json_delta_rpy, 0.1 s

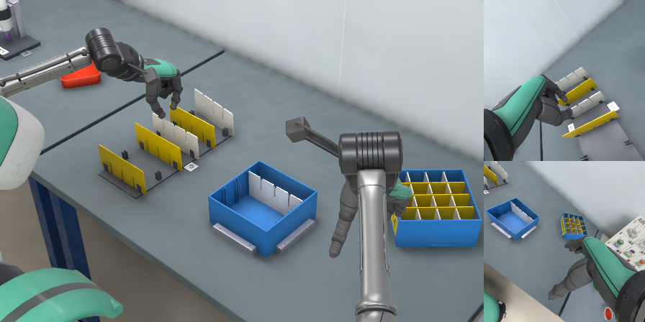R 521 -263 1026, -15 11 -98, 98 18 -13, 96, tips 15 -12 123, 21 106 124, 4 106 125, -13 107 122, -28 104 102. L 666 289 913, 10 1 -100, -100 0 -10, 8, tips 15 -31 124, 15 -63 125, 6 -44 74, -10 -40 66, -22 -39 59. Base. Camera -129 -658 1739, 57 54 -62, 67 -74 -2

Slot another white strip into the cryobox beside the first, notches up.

{"left": {"position": {"x": 0.0, "y": 0.5, "z": -3.2}}}
